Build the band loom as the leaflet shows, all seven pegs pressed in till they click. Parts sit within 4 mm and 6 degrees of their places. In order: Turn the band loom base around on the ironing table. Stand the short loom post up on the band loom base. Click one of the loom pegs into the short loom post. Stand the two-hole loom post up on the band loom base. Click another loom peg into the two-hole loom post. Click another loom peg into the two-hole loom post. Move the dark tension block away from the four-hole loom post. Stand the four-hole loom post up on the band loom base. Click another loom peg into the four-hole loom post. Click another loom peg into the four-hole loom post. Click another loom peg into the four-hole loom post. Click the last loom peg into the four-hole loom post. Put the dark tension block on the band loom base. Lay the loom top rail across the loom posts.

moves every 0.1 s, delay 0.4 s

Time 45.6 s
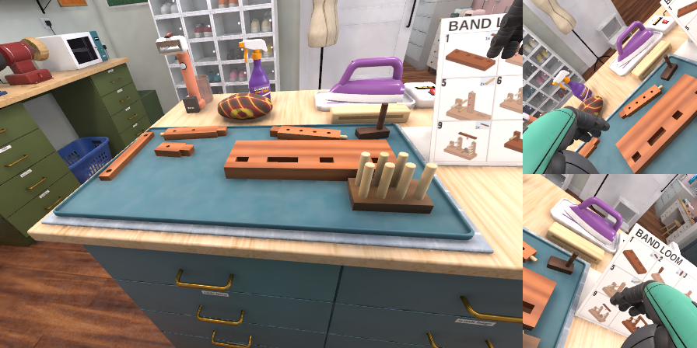C537 R574518329500600500534500594096t515488623i521606624m504606625r487607622l472604602e606511243 L485492326500600500466500406096t515512623i521394624m504394625r487393622l472396602e407493290 E520523

hold
Lt500501499i500498499
Lt500508497i500491496m500495498r500498499
Lt499515492i500484491m500490494r500492495l499495497
Lt501520487i500478485m500481487r500485490l499489492
Lt502518486m500481486r500482488l498482484
Lt499511490i500489489r500488491l499486487
Lt499506494m500493494r500492494
Lr500494495l499496495
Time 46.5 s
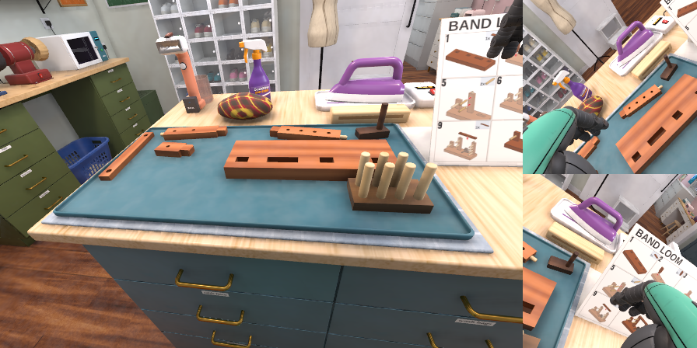C537 R574518329500600500534500594096t515488623i521606624m504606625r487607622l472604602e606511243 L485492326500600500466500406096t515519620i521389622m504390623r487391620l472395602e407493290 E520523

Lt500500499l499497496
hold
Ri501500500r500489501l500498501 Lr500499499
Ri502500500m501500500r500458494l502476507
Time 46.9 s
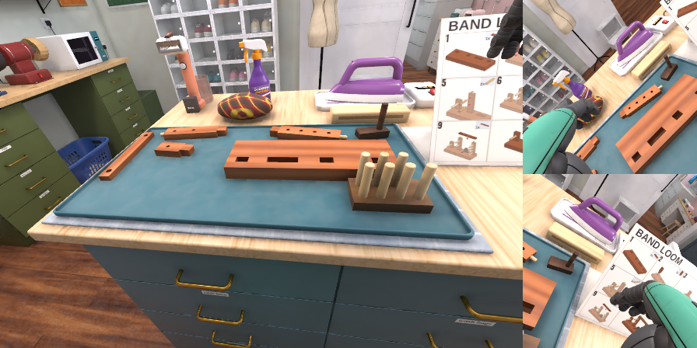C537 R574518329500600500534500594096t515488623i521606624m504606625r487607622l472604602e606511243 L485492326500600500466500406096t515536607i521371608m504371610r487374608l470378587e407493290 E520523

Rm502500500r502436467l506446496
Rm502500500r503447447l507438468
Ri501500500r502475452l504460454
hold
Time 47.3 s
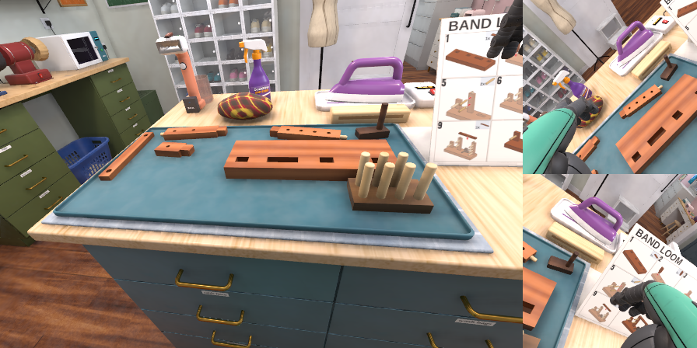C537 R574518329500600500534500594096t515488623i521606624m504606625r487605622l472604602e606511243 L485492326500600500466500406096t515536606i521370607m504370608r487369605l470377586e407493290 E520523

Rl501500485
Rr500500498l501500497
R500496499l501500498 L500496499e502501504
R499488498r500500499e498492499 L499488497501500500500e506501511
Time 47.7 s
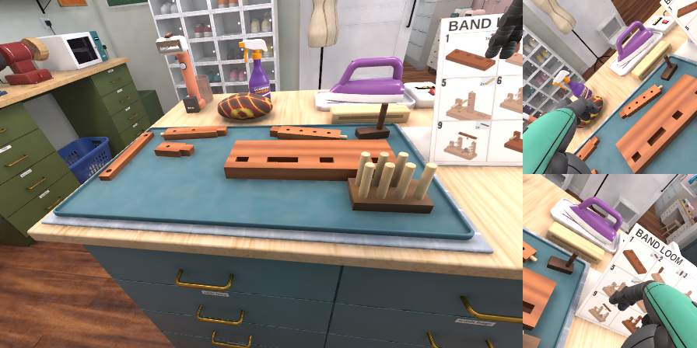C537 R574518329500600500534500594096t515488623i523606624m506606625r490539574l478538578e606511243 L485492326500600500466500406096t515536606i521370607m504370608r487369605l470377585e407493290 E520523

R499479497501500500500l500500498e496484498 L498480497e509497513
R499473497l500500498e495479497 L499475497e512492512
R499471498e493476498 L500473498e514489510
R500477500e494477497 L500477500e510488506
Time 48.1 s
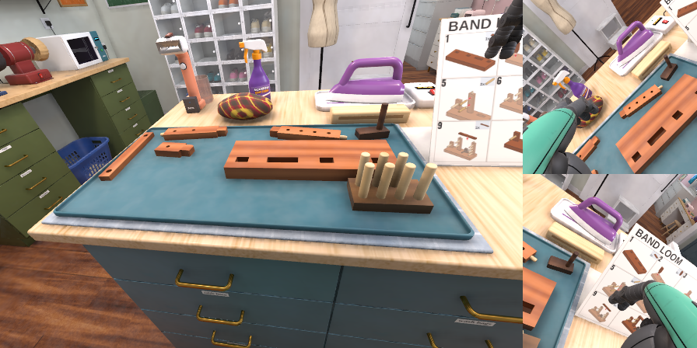C537 R574518329500600500534500594096t515488623i524605624m506606625r490540567l479539563e606511243 L485492326500600500466500406096t515536606i521370607m504370608r487369605l470377585e408493291 E520523

R500482501e495479496 L500481501e507488504
R500482502e495479496 L501481502e508488503
R500484501e496481497 L500484501e507489502
R501487501e497485498 L500487501e504490501
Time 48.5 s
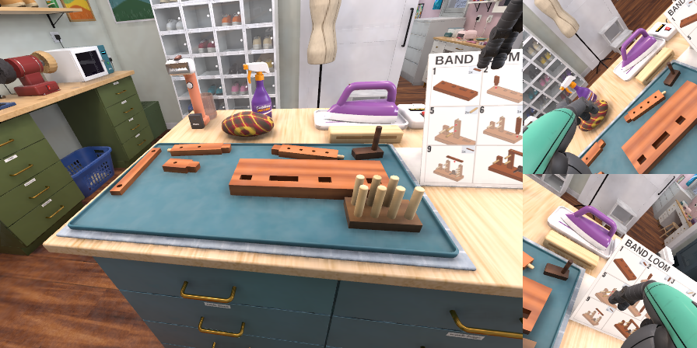C534 R576517332500600501535499594096t515488623i524605624m506606625r490540566l478539560e605513247 L486491329500600501465501406096t515536606i521370607m504370608r487369605l470377585e415501301 E520523

R501488502500500500500e497485498 L501488502e501488499
Re498488497 L501494502499500500500e498490499
R500500501 L500500501
L500501501
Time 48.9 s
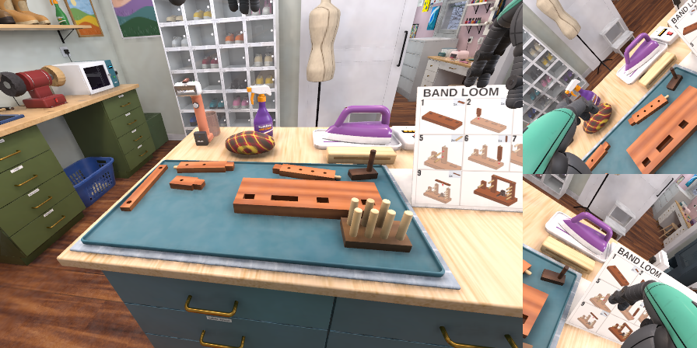C532 R578519337500600500535500594096t515488623i524605624m506606625r490540566l478539560e605514250 L488493334500600501465501406096t515536606i521370607m504370608r487369605l470377585e420506307 E520523

hold
R501498500500500500500
hold
B500504498
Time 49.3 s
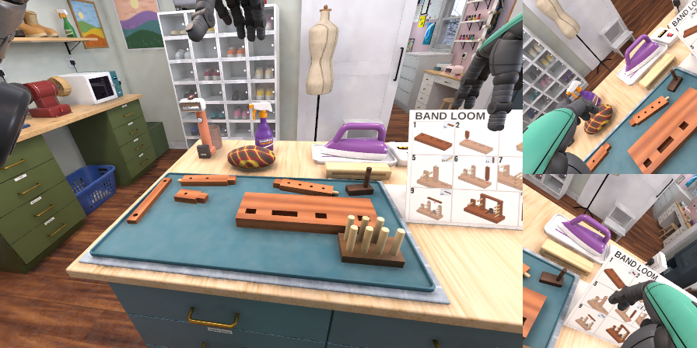C530 R579524341500600500535500594096t515488623i524605624m506606625r490540566l478539560e605517252 L490498338500600500465500406096t515536606i521370607m504370608r487369605l470377585e421510311 E520523

B500514491
B500527483
B500539476
B500547471
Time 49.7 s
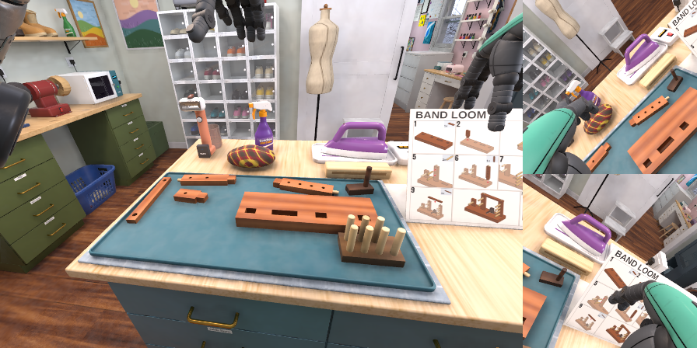C530 R579524340500600500535500594096t515488623i524605624m506606625r490540566l478539560e605517251 L490498338500600500465500406096t515536606i521370607m504370608r487369605l470377585e420510310 E520523

B500550469
B501548470
B501542473
B500533479
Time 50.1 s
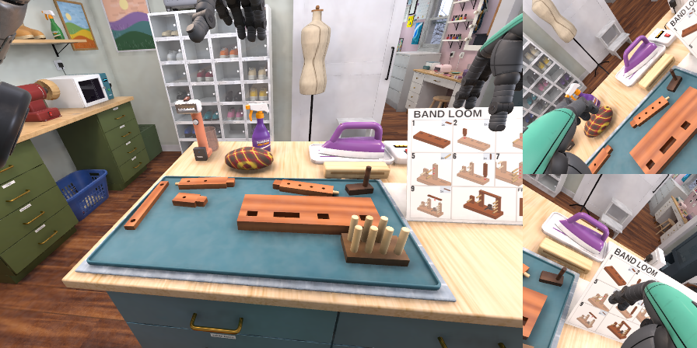C530 R579524340500600500535500594096t515488623i524605624m506606625r490540566l478539560e604517252 L490498338499600500465500406096t515536606i521370607m504370608r487369605l470377585e419510311 E521523

B500521486
hold
hold
hold
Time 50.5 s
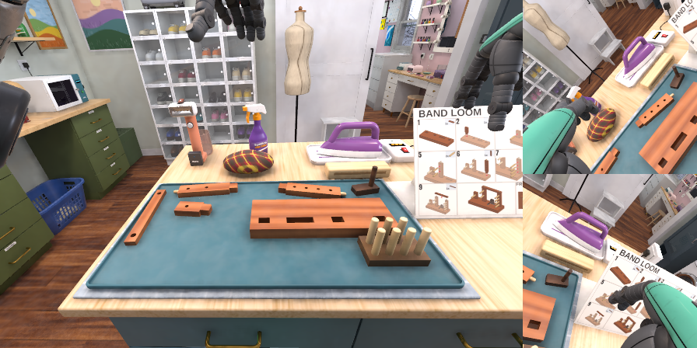C530 R579524340500600500535500594096t515488623i524605624m506606625r490540566l478539560e606517251 L490498338500600500465500406096t515536606i521370607m504370608r487369605l470377585e422510310 E520523

R502500499
hold
hold
hold
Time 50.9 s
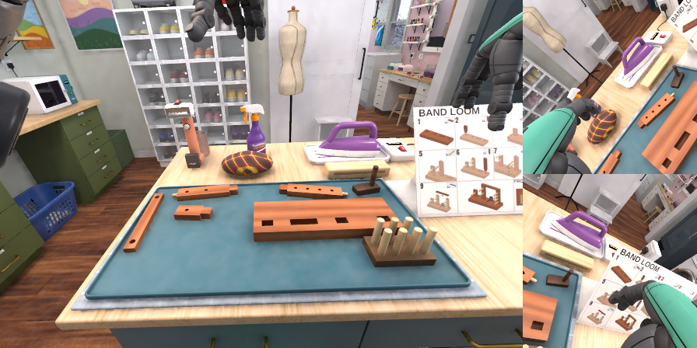C530 R579524340500600500535500594096t515488623i524605624m506606625r490540566l478539560e606517251 L490498338500600500465500406096t515536606i521370607m504370608r487369605l470377585e421510310 E520523

hold
L502499499
hold
L500501500t500497503i500504503m500503503r500504503l501501502
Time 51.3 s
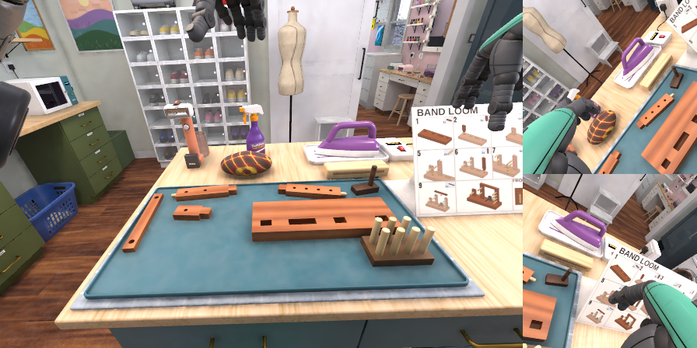C530 R579524340500600500535500594096t515488623i524605624m506606625r490540566l478539560e606517251 L490498338500600500465500406096t515536606i521370607m504370608r487369605l470377585e421510310 E520523

L501505502500499499500t500496503i500503502m500502501
L504511504t500486510i500509505m500505502e493502498
L509521507500498498500t500498502i500501500m500501500e489501496
L514530510499496497500t500490506i500506503m500504502e489504497
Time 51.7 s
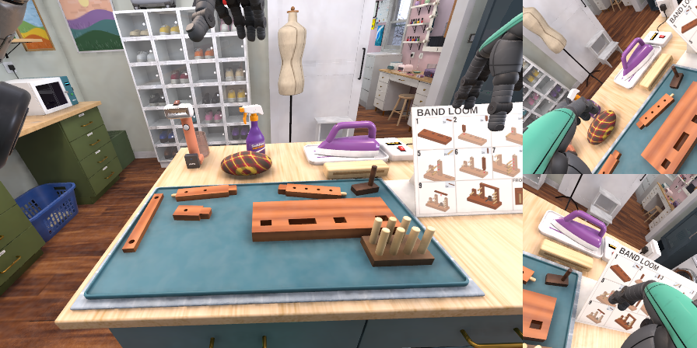C530 R579524340500600500535500594096t515488623i524605624m506606625r490540566l478539560e605517252 L490498338500600500465500406096t515536606i521370607m504370608r487369605l470377585e420510310 E520523

L517538512499496496500t500505497i500497499m500500501e493510501
L518543514499495495500t500495503i500502502m500501501
L519546516499495495500t500486507i500507503m500503501
L520546516500495496500t500504498i500498500m500499501
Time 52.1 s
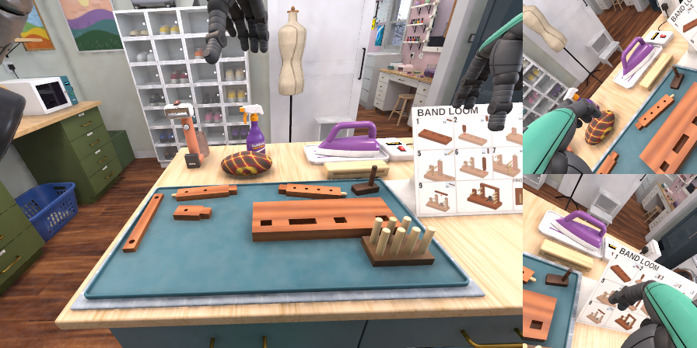C530 R579524340500600500535500594096t515488623i524605624m506606625r490540566l478539560e605517252 L492504340502600500467501406096t515528613i521377611m504374610r487373607l470378587e418511310 E520523

L520545515500494496500i500496498
L520545514499494495500
L520546515499495495500
L520546515500495495500
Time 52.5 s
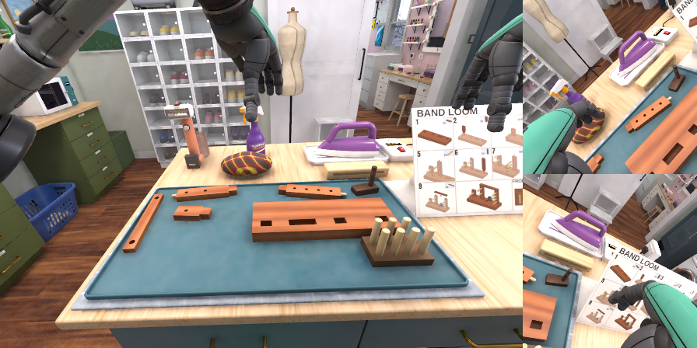C530 R579524341500600500535500594096t515488623i524605624m506606625r490540566l478539560e605517252 L500522346508600498474501404096t515524615i521378612m504375611r487373608l470378587e416517311 E520523

L519546515500495495500
L519546515500495495500
L520546515500495495500
L520545515499495495500
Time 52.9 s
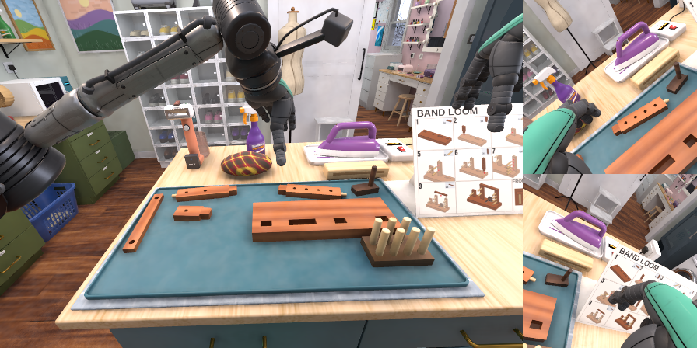C530 R579524340500600500535500594096t515488623i524605624m506606625r490540566l478539560e605517252 L509542353515599498482501402096t515532611i521375611m504373612r487373608l470378587e418526314 E520523

L519545515499494495500e514517504
L519545515500494496500e515516504
L518541513500495496500e515517503
L515534512500496496500e514516502
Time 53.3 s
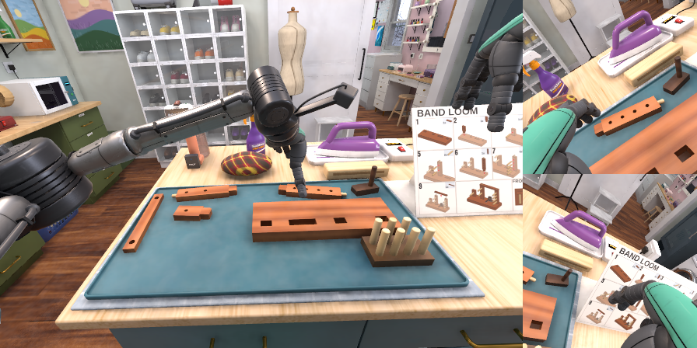C530 R579524340500600500535500594096t515488623i524605624m506606625r490540566l478539560e605517252 L519563359522598499489501401096t515532611i521374610m504373612r487373608l470378587e423536317 E520523

L510524509500497497500
L506516505500498498500
L503507502
L501502500
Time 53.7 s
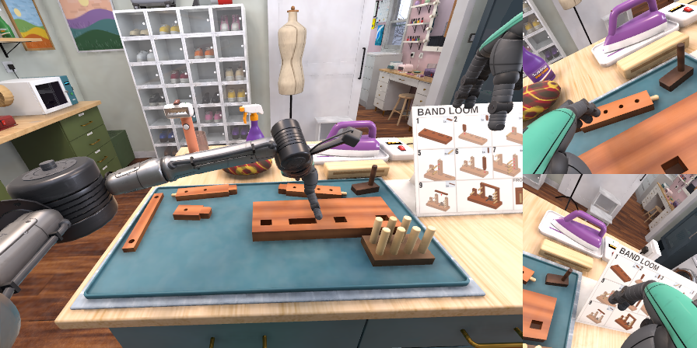C530 R579524340500600500535500594096t515488623i524605624m506606625r490540566l478539560e605517251 L527582365528596499497500400096t515532611i521374610m504373612r487373608l470378587e429543318 E520523

L500500500
hold
L500499500
hold
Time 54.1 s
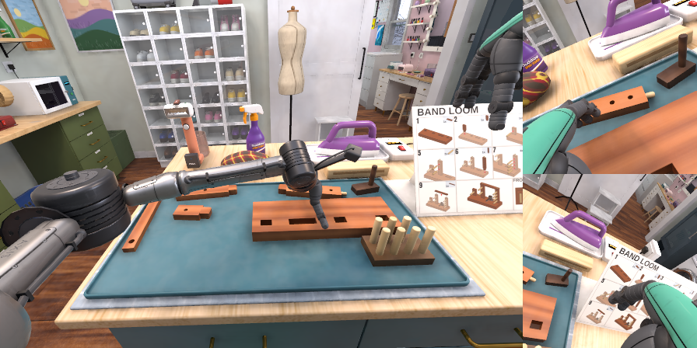C530 R579524340500600500535500594096t515488623i524605624m506606625r490540566l478539560e605517251 L531590368531595500500500400096t515532611i521374610m504373612r487373608l470378587e433547318 E520523

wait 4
L500502500t500497502i500503502m500505503r500503503l501502502
L502507500t500495504i500504504m500506505r500504504l501503503
L504512500m500506504r500505504l501503503
L504515501500499500500i500504504m500505504r500505504l501502503
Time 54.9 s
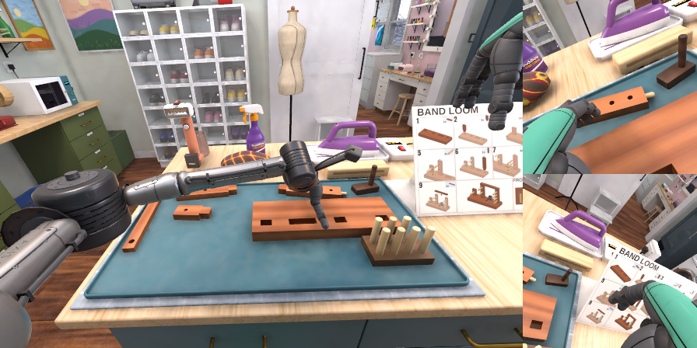C530 R579524340500600500535500594096t515488623i524605624m506606625r490540566l478539560e605517251 L531590368531595500500500400096t515532611i521374610m504373612r487373608l470378587e433547318 E520523

L504515501i500506505m500506504r500506504l501502502
L505513500t500499500i500507504r500505504l501503503
L503509500t500498501i500508505m500506504r500505504l500505505
L501505500t500497501i500508504m500506503r500505503l500505504
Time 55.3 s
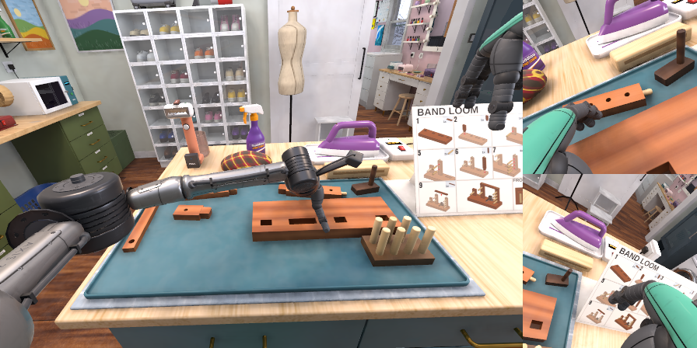C530 R579524340500600500535500594096t515488623i524605624m506606625r490540566l478539560e605517252 L532593369531595500500500400096t515528614i521378614m504379617r487377611l471381590e434548318 E520523

Lt500496502i500504502m500506503r500506503l499500500
Lt500497502i500500499m500506503r500506503
Lt500494502i500506502m500502500r500507504l499500500
Lt501478507i500516506m500508501r500503501l500501501
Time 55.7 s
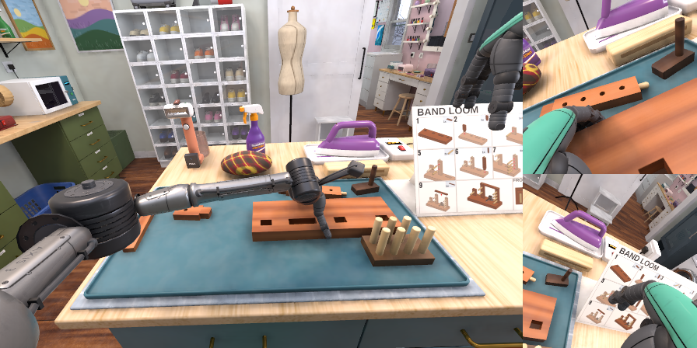C530 R579524340500600500535500594096t515488623i524605624m506606625r490540566l478539560e605517251 L533598369531595500501500400096t515525615i521385619m504386621r487383616l472385595e436551318 E520523

Lt502461508i499526507m500513501r500507502
Lt503455507i499529507m500516502r500509503l500502502
Lt502455506i499531506m500517502r500507502
Lt502454505l500503502
